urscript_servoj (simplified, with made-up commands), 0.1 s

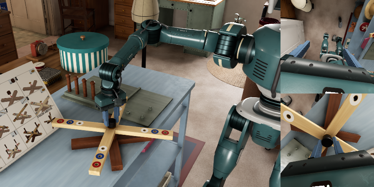R joints 107 68 -121 79 -81 77 117, 470 -488 956, 0 0 -100, 95 -31 0, 35. L joints 152 41 -110 109 140 -98 64, 315 157 1264, 0 0 -100, 0 -100 0, 110. Torso joints 428. Base. Camera 1158 112 1604, -72 -49 -50, -57 82 2
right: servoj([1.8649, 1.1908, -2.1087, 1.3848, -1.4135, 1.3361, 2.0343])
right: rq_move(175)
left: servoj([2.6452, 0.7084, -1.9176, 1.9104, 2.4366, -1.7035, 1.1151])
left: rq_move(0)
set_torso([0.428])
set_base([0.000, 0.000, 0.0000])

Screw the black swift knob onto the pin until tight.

right: servoj([1.8568, 1.1913, -2.1009, 1.3828, -1.4148, 1.3365, 2.5042])
right: rq_move(255)
left: servoj([2.6448, 0.7076, -1.9178, 1.9098, 2.4365, -1.7032, 1.1151])
